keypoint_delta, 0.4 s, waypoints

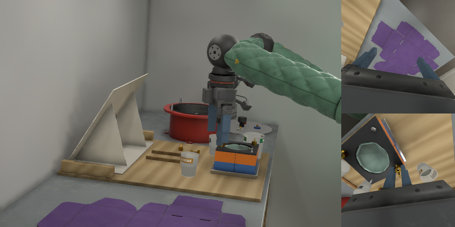R 195 457 1785, 0 100 0, -48 0 -88, 16. L 144 342 1426, 0 100 0, 19 0 -98, 110. Base. Camera 576, 1 21 98, 100 -7 0

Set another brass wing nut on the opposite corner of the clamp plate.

R500494500492501487508501515 L499500500 B500500500
